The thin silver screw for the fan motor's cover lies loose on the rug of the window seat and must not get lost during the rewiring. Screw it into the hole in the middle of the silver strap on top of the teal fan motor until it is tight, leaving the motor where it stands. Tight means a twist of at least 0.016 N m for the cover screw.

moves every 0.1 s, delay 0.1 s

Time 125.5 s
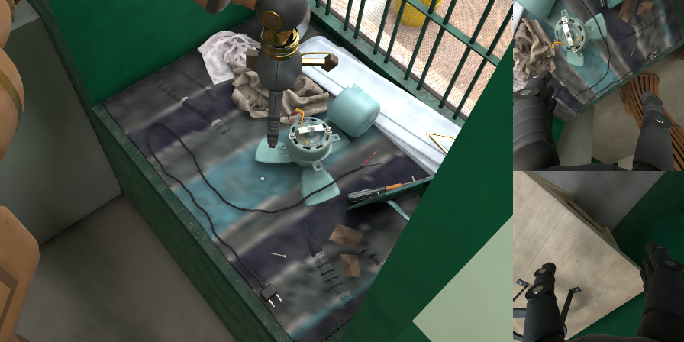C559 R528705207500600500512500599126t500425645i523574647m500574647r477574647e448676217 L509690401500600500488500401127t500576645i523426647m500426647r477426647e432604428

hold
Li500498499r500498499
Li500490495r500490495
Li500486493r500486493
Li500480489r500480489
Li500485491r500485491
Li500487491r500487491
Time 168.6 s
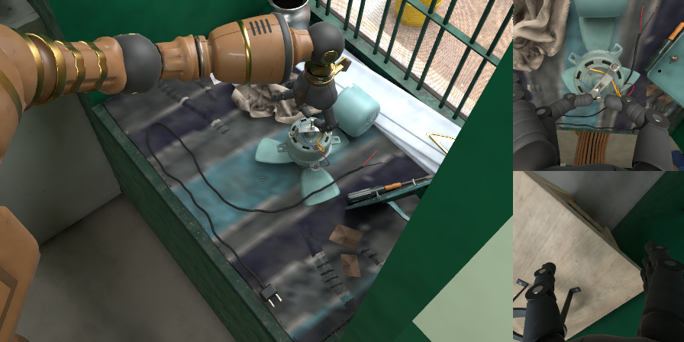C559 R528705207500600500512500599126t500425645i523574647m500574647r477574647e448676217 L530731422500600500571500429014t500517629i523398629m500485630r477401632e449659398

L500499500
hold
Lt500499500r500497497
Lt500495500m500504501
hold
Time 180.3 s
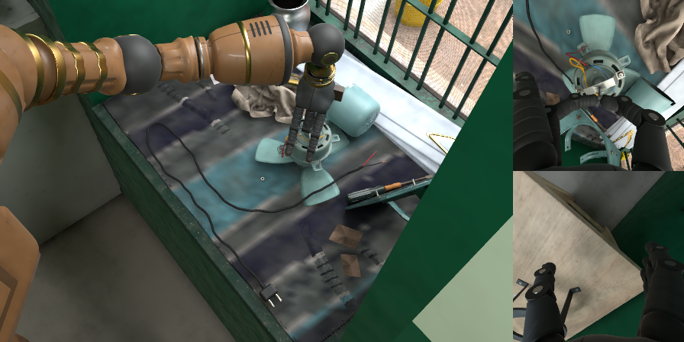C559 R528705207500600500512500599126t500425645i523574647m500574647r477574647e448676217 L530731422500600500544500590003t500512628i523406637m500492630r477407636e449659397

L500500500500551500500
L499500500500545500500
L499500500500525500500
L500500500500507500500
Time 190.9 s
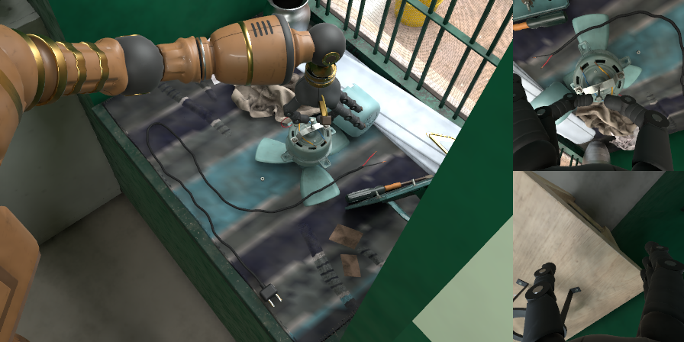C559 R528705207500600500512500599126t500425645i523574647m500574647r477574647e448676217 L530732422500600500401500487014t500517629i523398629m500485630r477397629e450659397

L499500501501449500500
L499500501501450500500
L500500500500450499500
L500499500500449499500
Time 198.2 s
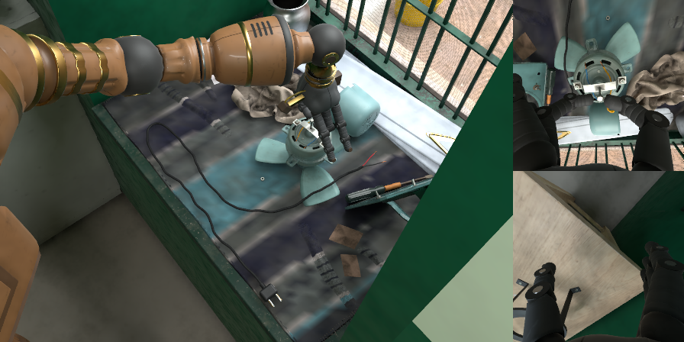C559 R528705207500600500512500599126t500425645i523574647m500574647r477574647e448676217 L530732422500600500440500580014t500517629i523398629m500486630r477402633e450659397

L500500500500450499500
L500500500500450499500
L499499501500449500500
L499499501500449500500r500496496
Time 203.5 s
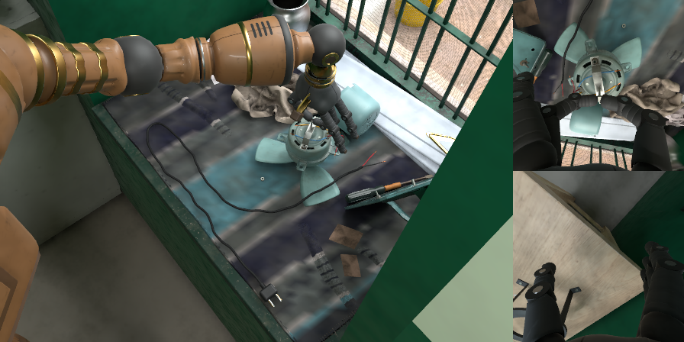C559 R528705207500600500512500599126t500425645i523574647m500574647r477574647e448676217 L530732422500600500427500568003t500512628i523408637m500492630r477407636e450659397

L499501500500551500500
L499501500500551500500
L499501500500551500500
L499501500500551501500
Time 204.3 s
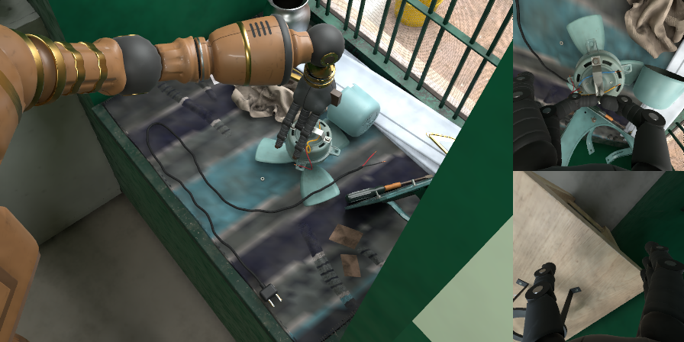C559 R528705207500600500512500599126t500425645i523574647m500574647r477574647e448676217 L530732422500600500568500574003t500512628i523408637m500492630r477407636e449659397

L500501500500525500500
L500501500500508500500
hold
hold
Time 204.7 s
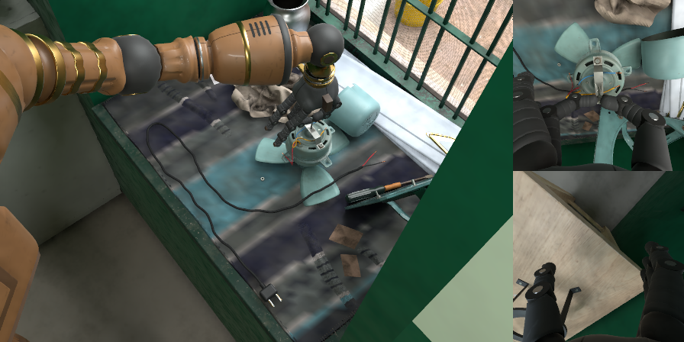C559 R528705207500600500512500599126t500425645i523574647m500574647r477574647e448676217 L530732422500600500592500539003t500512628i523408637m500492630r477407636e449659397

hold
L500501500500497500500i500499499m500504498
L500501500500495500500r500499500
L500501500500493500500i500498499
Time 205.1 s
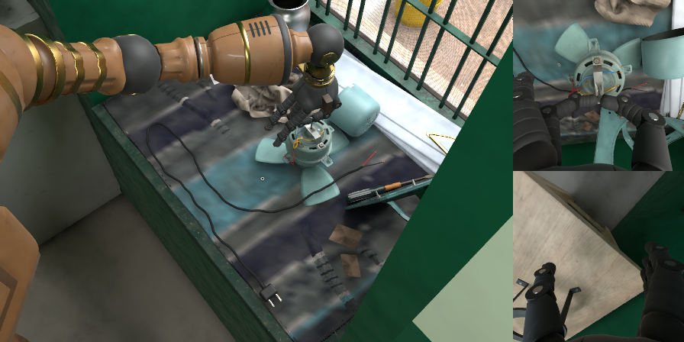C559 R528705207500600500512500599126t500425645i523574647m500574647r477574647e448676217 L530732422500600500592500540003t500512628i523408637m500492630r477407636e449659398

L500501500500491500500i500498499r500499499
L500501500500489500500
L500501500500488500500
L500501500500484500500
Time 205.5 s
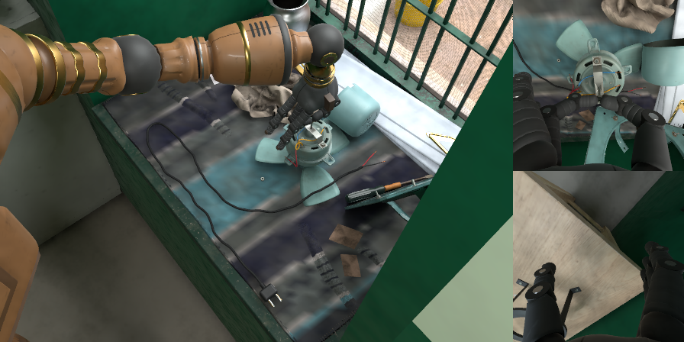C559 R528705207500600500512500599126t500425645i523574647m500574647r477574647e448676217 L530732422500600500586500551003t500512628i523405636m500492630r477406636e449659397

L500501500500480500500
L500501500500475500500
L500501500500470500500
L500501500500466500500
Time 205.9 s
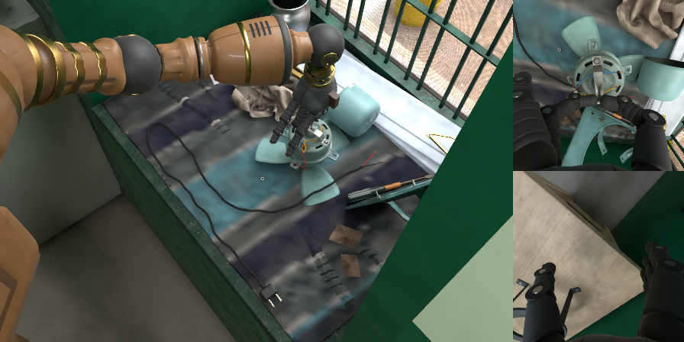C559 R528705207500600500512500599126t500425645i523574647m500574647r477574647e448676217 L530732422500600501564500577003t500512628i523405636m500492630r477406635e449659397

L500501500500461500500
L500501500500456500500
L500501500500453500500
L500501500500451499500
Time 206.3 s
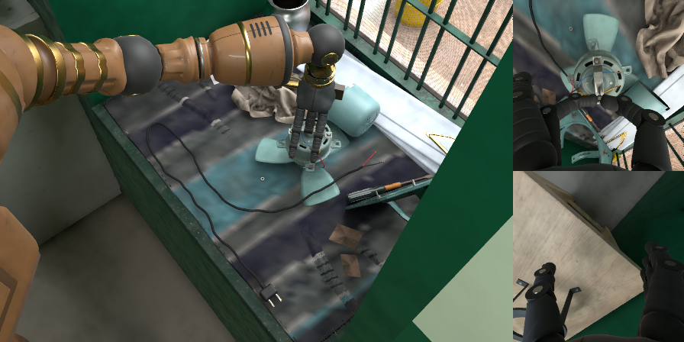C559 R528705207500600500512500599126t500425645i523574647m500574647r477574647e448676217 L530732422500600500509500600003t500512628i523405636m500492630r477406635e449659397

L501501500500449499500
L500501501500449500500
L500501500500449500500
L500501500500449500500
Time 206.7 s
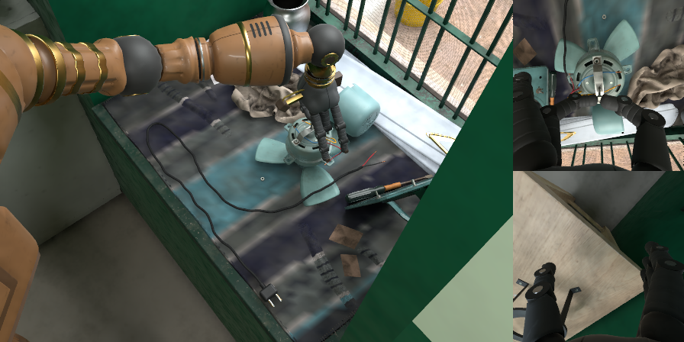C559 R528705207500600500512500599126t500425645i523574647m500574647r477574647e448676217 L530732422500600501439499579003t500512628i523405636m500492630r477406635e449659397

L500501501500449500500
L500501501500449500500
L500501500500449499500
L500501500500449499500
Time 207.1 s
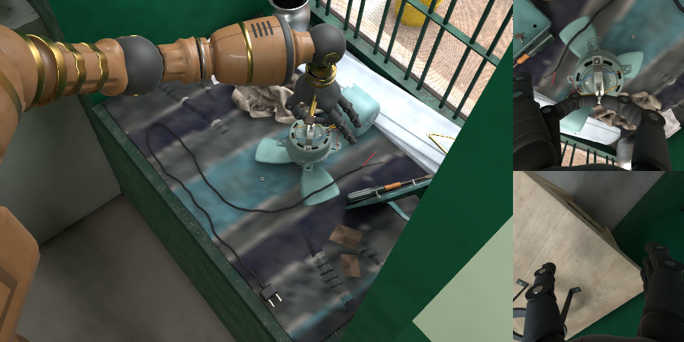C559 R528705207500600500512500599126t500425645i523574647m500574647r477574647e448676217 L530732422500600501401500515003t500512628i523405636m500492630r477406635e450659397

L499501501500449500500
L500501501500449500500
L500501500500449500500
L499501500500449499500
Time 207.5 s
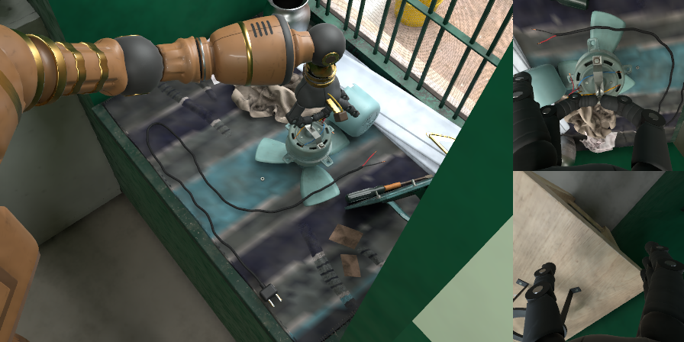C559 R528705207500600500512500599126t500425645i523574647m500574647r477574647e448676217 L530732422500600501413500451003t500512628i523405636m500492630r477406635e450659397

L499501500500449499500
L499501500500449500500
L499501500500449500500
L500501500500449500500
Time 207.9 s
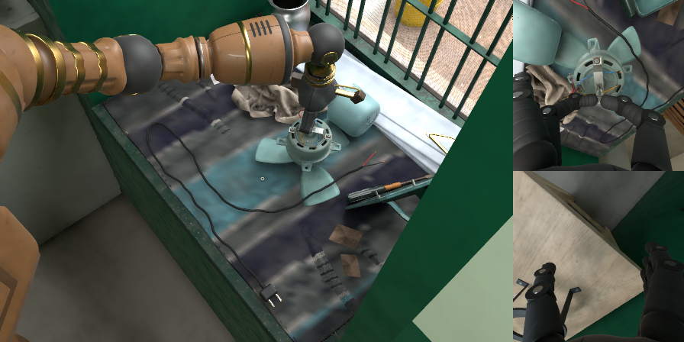C559 R528705207500600500512500599126t500425645i523574647m500574647r477574647e448676217 L530732422500600500471500404003t500512628i523405636m500492630r477406635e449659397

L499501500500449500500
L499501500500449500500
L499501500500449500500
L500501500500449500500
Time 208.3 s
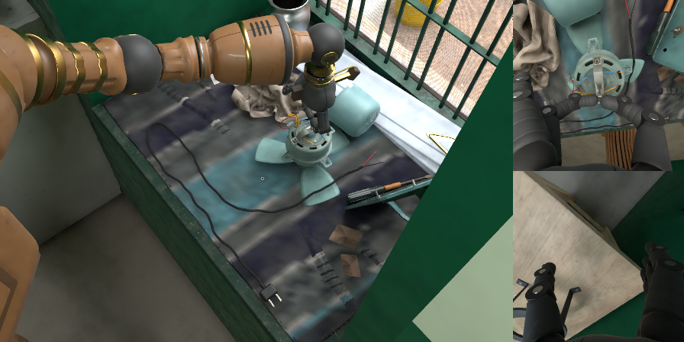C559 R528705207500600500512500599126t500425645i523574647m500574647r477574647e448676217 L530732422500600500553500415003t500512628i523405636m500492630r477406635e449659397

L500501500500449500500
L500501499500448499500
L500501499500451500500
L499501500500483500500
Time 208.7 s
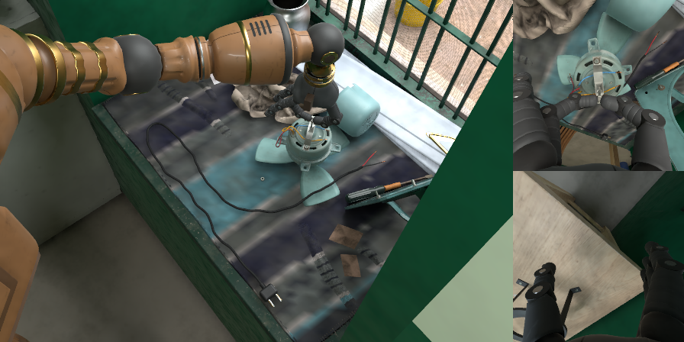C559 R528705207500600500512500599126t500425645i523574647m500574647r477574647e448676217 L530732422500600500597500475003t500512628i523405636m500492630r477406635e449659398

L500501500500523500500
L500501500500544500500
L500501500500549500500
L500501500500546500500
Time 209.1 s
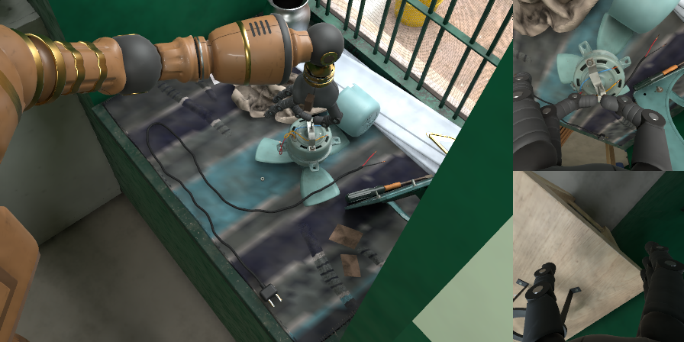C559 R528705207500600500512500599126t500425645i523574647m500574647r477574647e448676217 L530732422500600500583500444003t500512628i523405636m500491630r477406635e449659398

L500501500500542500500
L500501500500537500500
L500501500500533500500
L500501500500528500500
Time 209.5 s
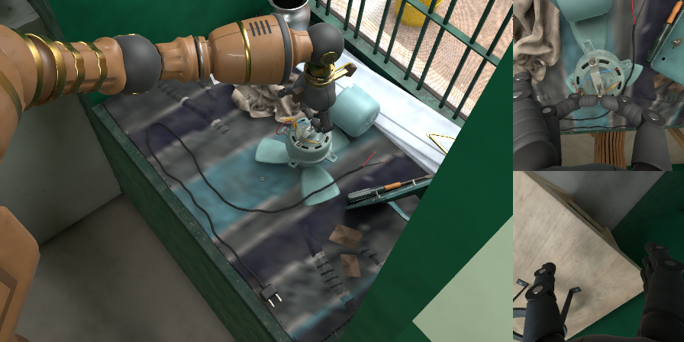C559 R528705207500600500512500599126t500425645i523574647m500574647r477574647e448676217 L530732422500600500536500407003t500512628i523405636m500492630r477406635e449659398

L500501500500523500500
L500501500500519500500
L500501500500515500500
L500501500500510500500
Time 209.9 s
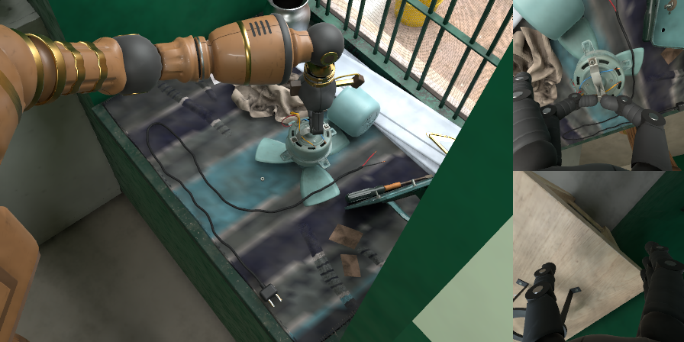C559 R528705207500600500512500599126t500425645i523574647m500574647r477574647e448676217 L530732422500600500503500400003t500512628i523405636m500492630r477406635e449659398

L500501500500506500500
L500501500500503500500
hold
hold
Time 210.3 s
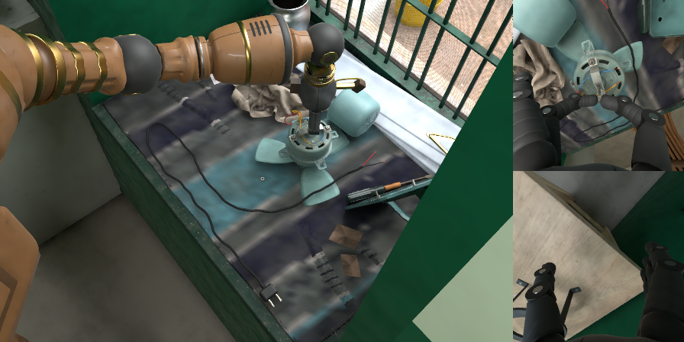C559 R528705207500600500512500599126t500425645i523574647m500574647r477574647e448676217 L530732422500600500494500400003t500512628i523405636m500492630r477406635e449659397

hold
L500501500500498500500
L500501500500496500500
L500501500500492500500
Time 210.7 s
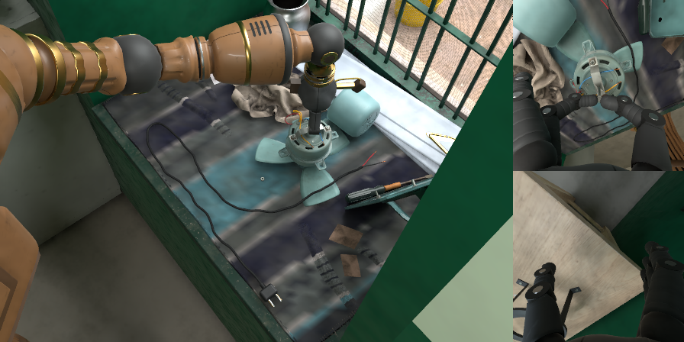C559 R528705207500600500512500599126t500425645i523574647m500574647r477574647e448676217 L530732422500600500496500400003t500512628i523405636m500492630r477406635e449659397

L500501500500489500500
L499501500500484500500
L499501500500480500500
L500501500500475500500
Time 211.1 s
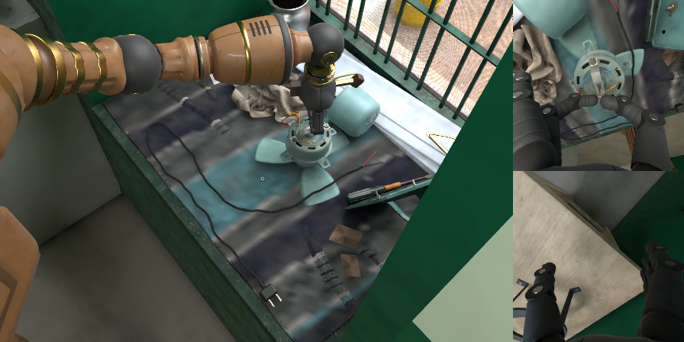C559 R528705207500600500512500599126t500425645i523574647m500574647r477574647e448676217 L530732422500600501519500402003t500512628i523405636m500492630r477406635e449659398

L500501500500471500500
L499501500500466500500
L499501500500461500500
L500501499500457500500
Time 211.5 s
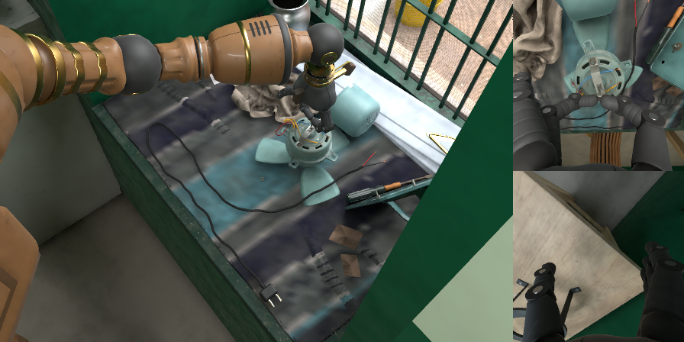C559 R528705207500600500512500599126t500425645i523574647m500574647r477574647e448676217 L530732422500600501564500423003t500512628i523405636m500492630r477406635e449659398

L500501499500453500500
L500501500500450500500
L499501500500452500500
L500501500500483500500
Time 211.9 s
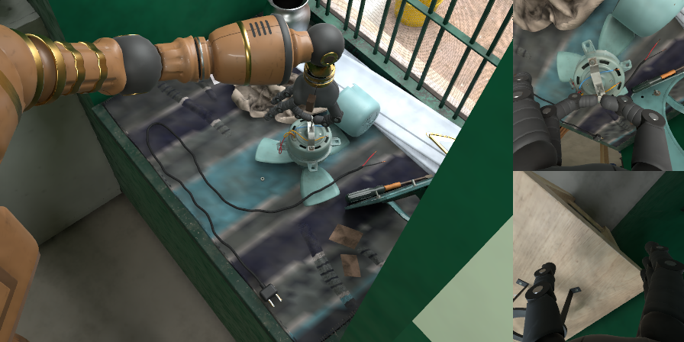C559 R528705207500600500512500599126t500425645i523574647m500574647r477574647e448676217 L530732422500600500597500475003t500512628i523405636m500492629r477406635e449659397

L500501500500523500500
L500501500500544500500
L500501500500548500500
L500501500500546500500
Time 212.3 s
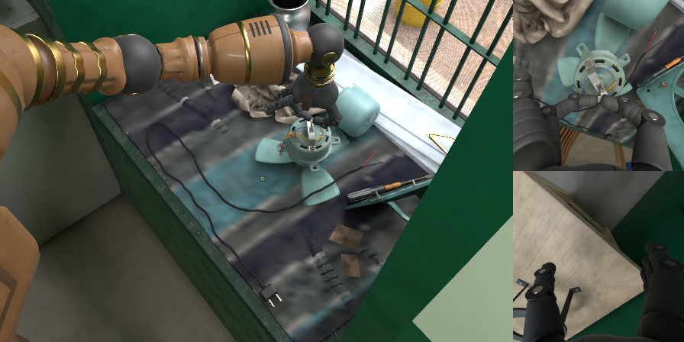C559 R528705207500600500512500599126t500425645i523574647m500574647r477574647e448676217 L530732422500600501583500444003t500512628i523405636m500491630r477406635e449659398

L500501500500543500500
L500501500500538500500
L500501500500533500500
L500501500500528500500
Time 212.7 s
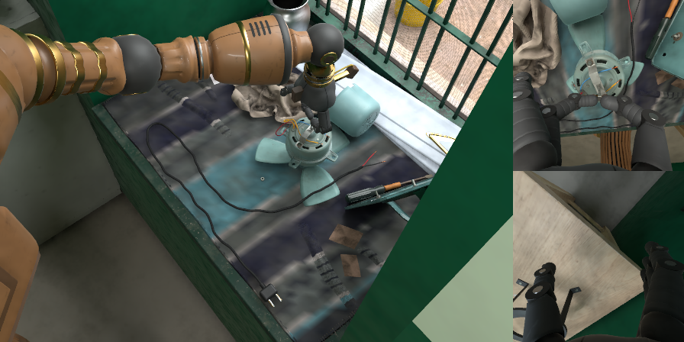C559 R528705207500600500512500599126t500425645i523574647m500574647r477574647e448676217 L530732422500600501530501405003t500512628i523405636m500491629r477406635e449659398

L500501500500523501500
L500501500500519501500
L500501500499517500500
L500501500499515500500
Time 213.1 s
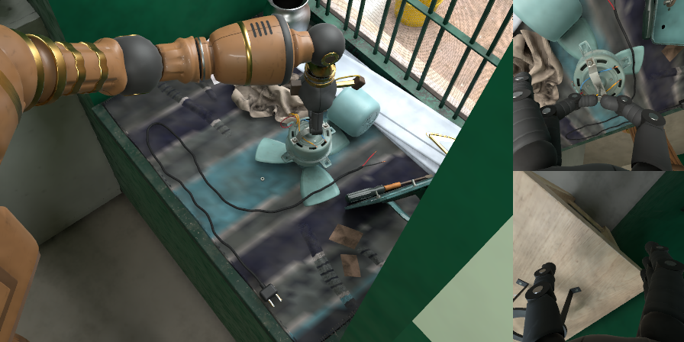C559 R528705207500600500512500599126t500425645i523574647m500574647r477574647e448676217 L530732422500600501502501400003t500512628i523405636m500491629r477406635e450659397

L500501500500513500500
L500501500500510500500
L500501500500506500500
L500501500500503500500
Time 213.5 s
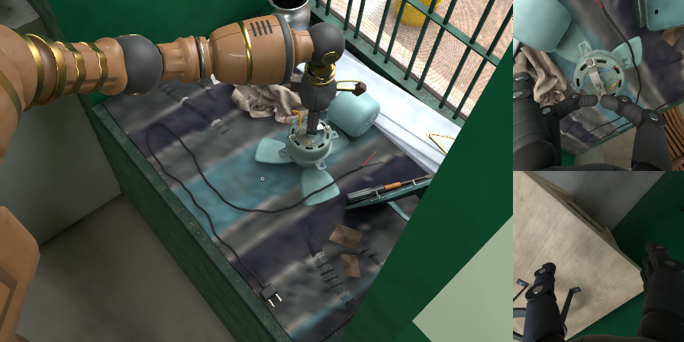C559 R528705207500600500512500599126t500425645i523574647m500574647r477574647e448676217 L530732422500600500484500401003t500512628i523405636m500491629r477406635e450659397

hold
hold
L500501500500498500500
L500501500500495500500
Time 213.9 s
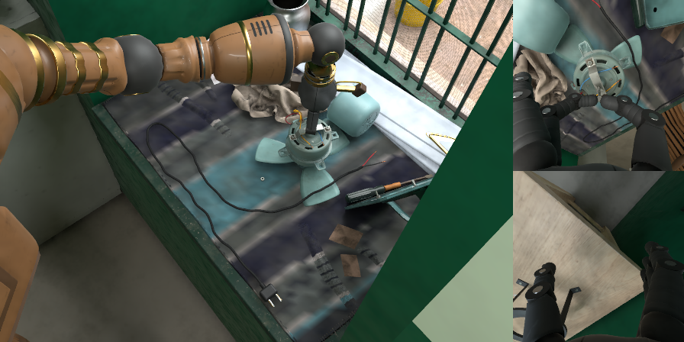C559 R528705207500600500512500599126t500425645i523574647m500574647r477574647e448676217 L530732422500600500482500402003t500512628i523405636m500491629r477406635e450659397

L500501500500492500500
L499501500500489500500
L499501500500484500500
L500501500500480500500
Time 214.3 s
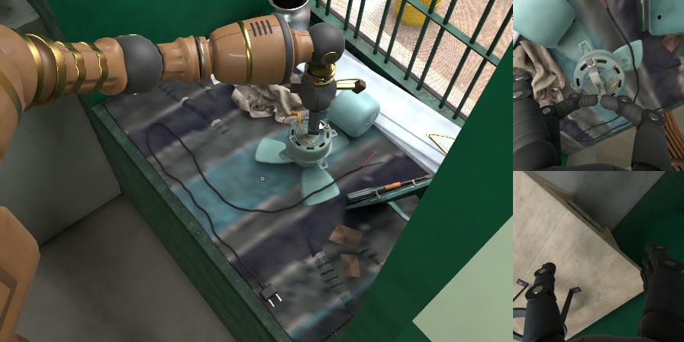C559 R528705207500600500512500599126t500425645i523574647m500574647r477574647e448676217 L530732422500600500499500400003t500512628i523405636m500492629r477406635e449659397

L500501500500475500500
L499501500500471500500
L499501500500466500500
L500501500500461500500
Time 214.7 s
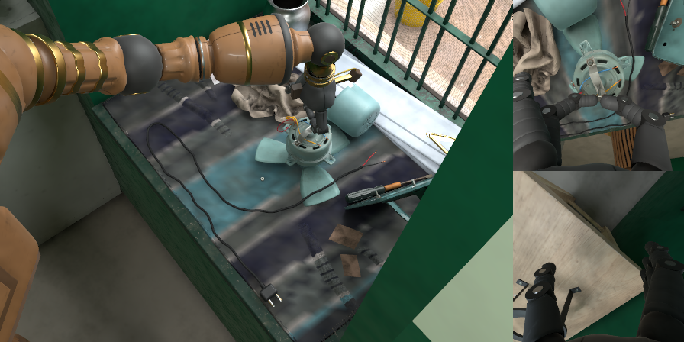C559 R528705207500600500512500599126t500425645i523574647m500574647r477574647e448676217 L530732422500600500534500406003t500512628i523405636m500492629r477406635e449659397

L500501500500457500500
L499501499500453500500
L499501499500450500500
L500501500500452500500
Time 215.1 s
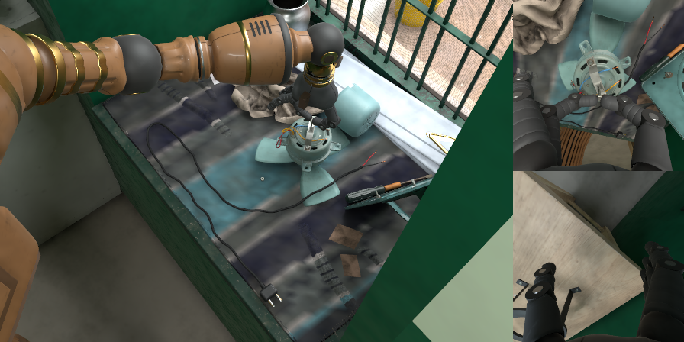C559 R528705207500600500512500599126t500425645i523574647m500574647r477574647e448676217 L530732422500600500590500455003t500512628i523405636m500492629r477406635e449659398

L500501500500484500500
L500501500500523500500
L500501500500543500500
L500501500500548500500
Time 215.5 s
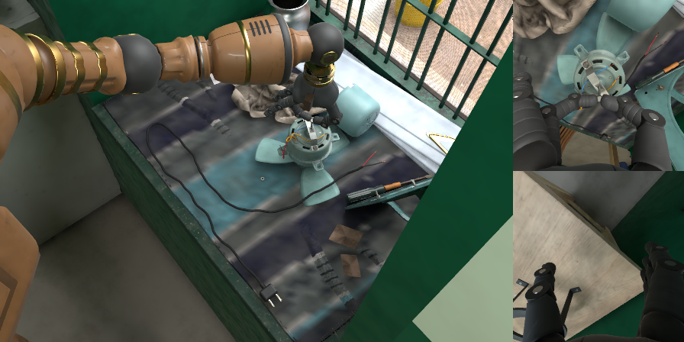C559 R528705207500600500512500599126t500425645i523574647m500574647r477574647e448676217 L530732422500600500582500442003t500512629i523405636m500491629r477406635e449659398

L500501500500546500500
L500501500500542500500
L500501500500538500500
L500501500500533500500
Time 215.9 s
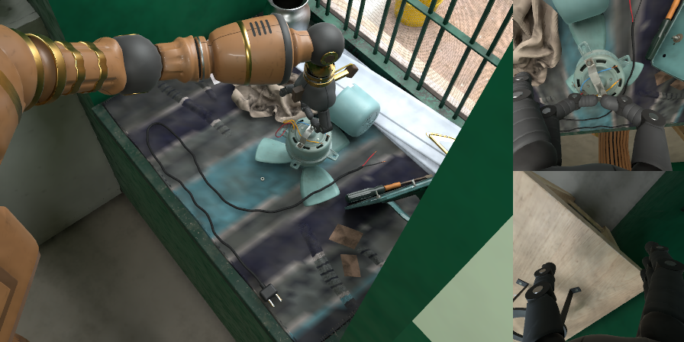C559 R528705207500600500512500599126t500425645i523574647m500574647r477574647e448676217 L530732422500600500537500407003t500512629i523405636m500492629r477406635e449659398

L500501500500528500500
L500501500500524500500
L500501500500519500500
L500501500500515500500
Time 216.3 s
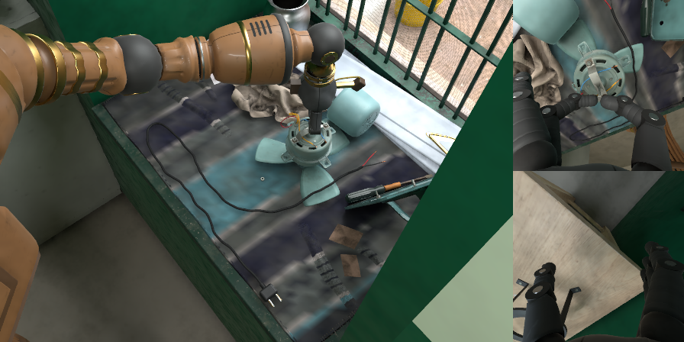C559 R528705207500600500512500599126t500425645i523574647m500574647r477574647e448676217 L530732422500600500494500400003t500512629i523405636m500492629r477406635e449659397

L500501500500513500500
L500501500500512500500
L500501500500510500500
L500501500500507500500
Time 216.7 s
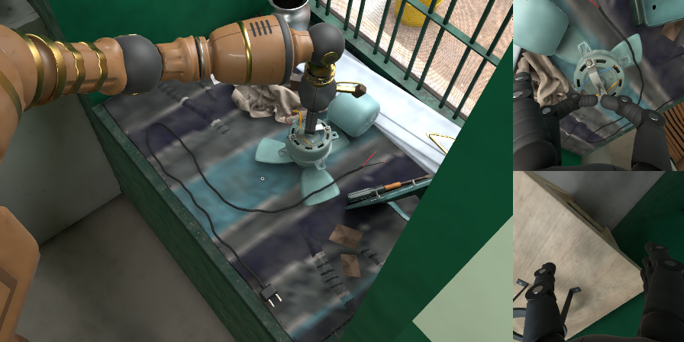C559 R528705207500600500512500599126t500425645i523574647m500574647r477574647e448676217 L530732422500600501475501403003t500512629i523405636m500492629r477406635e449659397

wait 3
Lt500498499m500502499
Lt500499500m500501500
Lt500501500m500499500
Lt500503500m500498500
Lt500504500m500496500
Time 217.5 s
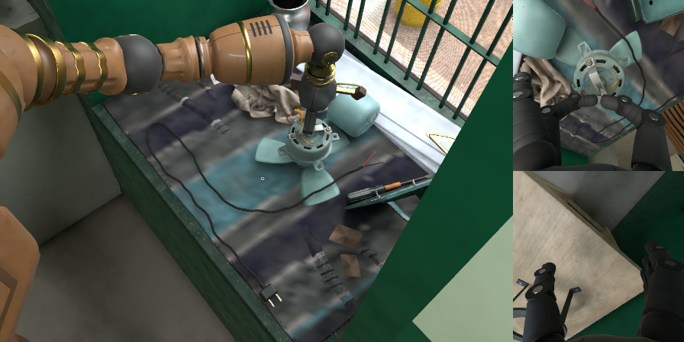C559 R528705207500600500512500599126t500425645i523574647m500574647r477574647e448676217 L530732422500600501473501404005t500513628i523405636m500491629r477406635e449659397

L500500500500500500500t500505500m500494500
Lt500513501i500496497m500486501r500496497
Lt500515500i500494495m500485501r500494496
Lt500512500i500494495m500488501r500494496
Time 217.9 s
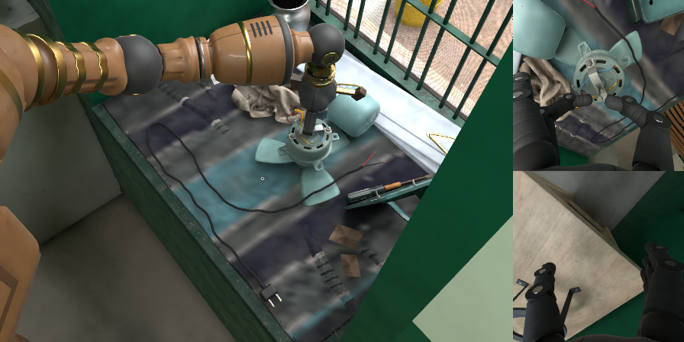C559 R528705207500600500512500599126t500425645i523574647m500574647r477574647e448676217 L530732422500600501472500404027t500523629i523403634m500479630r477402633e449659397

Li500495496r500496497
Lm500497500r500498498
hold
Lr500497497
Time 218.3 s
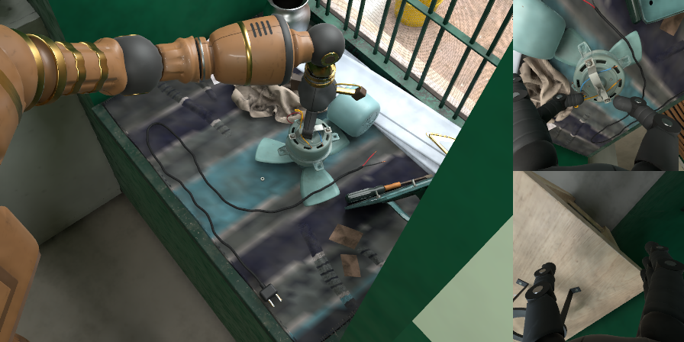C559 R528705207500600500512500599126t500425645i523574647m500574647r477574647e448676217 L530732422500600501472501404039t500529628i523398629m500473631r477400631e449659397

Lr500497498
hold
hold
L499498500
L499492500r500499499
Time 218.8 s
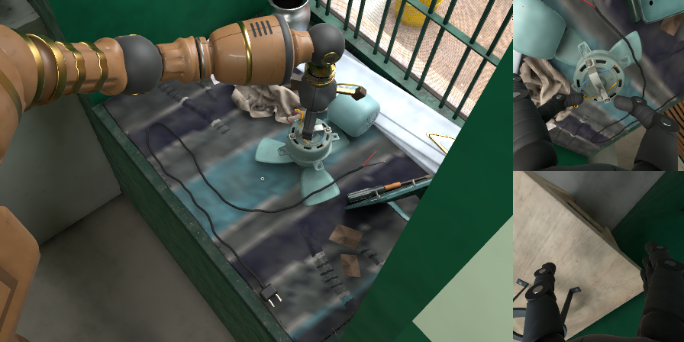C559 R528705207500600500512500599126t500425645i523574647m500574647r477574647e448676217 L530732422500600501473501404040t500530629i523398629m500472631r477398630e449659397

L499484499
L498475498
L495468496
L492462492
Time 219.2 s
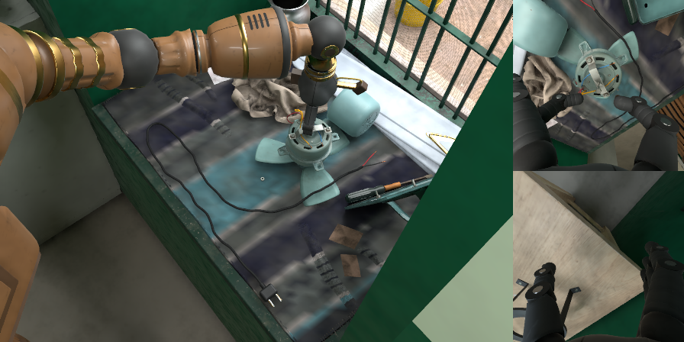C559 R528705207500600500512500599126t500425645i523574647m500574647r477574647e448676217 L530725422500600501473501404040t500530629i523398629m500472630r477398629e447657400

L488461489
L486466486
L486475485
L488484488
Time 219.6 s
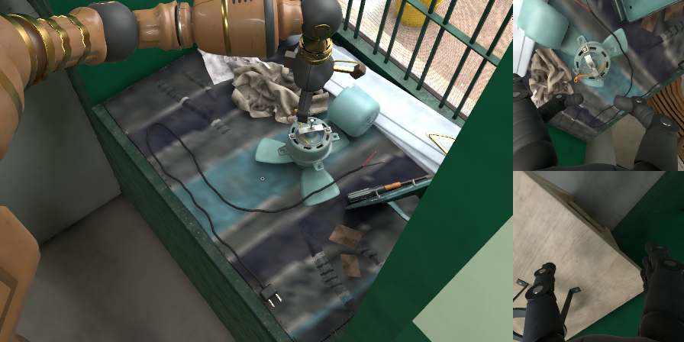C559 R528705207500600500512500599126t500425645i523574647m500574647r477574647e448676217 L525708417501600501472501404040t500530629i523398629m500472630r477398629e438649411

L491490492
L495496496
hold
L500500500
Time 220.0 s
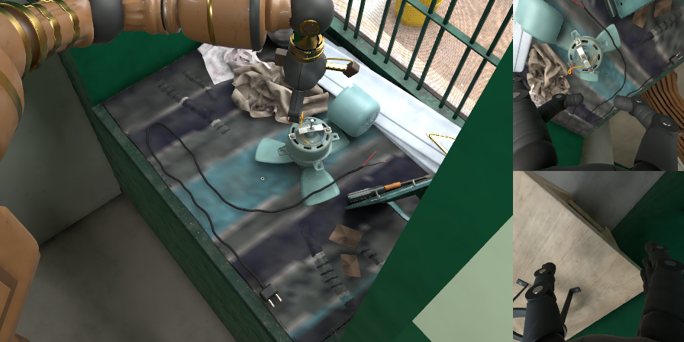C559 R528705207500600500512500599126t500425645i523574647m500574647r477574647e448676217 L521704414500600501472501404040t500530629i523398629m500472630r477398629e435646414

hold
hold
hold
hold
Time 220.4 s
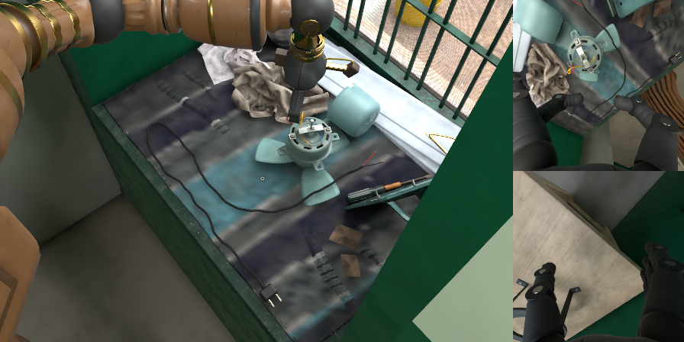C559 R528705207500600500512500599126t500425645i523574647m500574647r477574647e448676217 L521704414500600501473501404040t500530629i523398629m500472630r477398629e436646414

hold
hold
hold
hold
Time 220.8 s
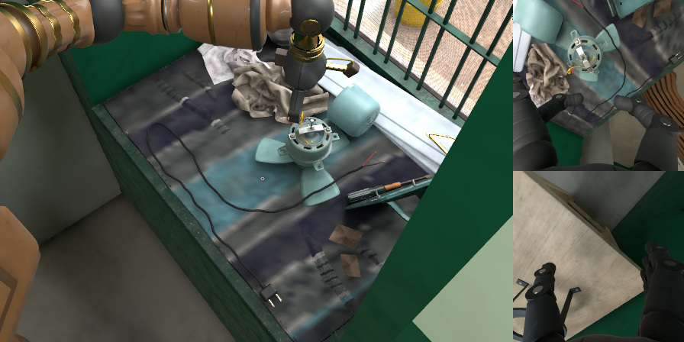C559 R528705207500600500512500599126t500425645i523574647m500574647r477574647e448676217 L521704414500600501473500404040t500530629i523398629m500472630r477398629e436646414

hold
hold
hold
hold
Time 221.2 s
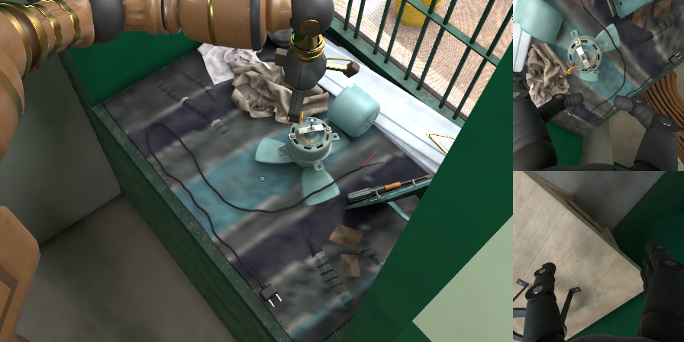C559 R528705207500600500512500599126t500425645i523574647m500574647r477574647e448676217 L521704414500600501473500404040t500530629i523398629m500472630r477398629e436646414

done
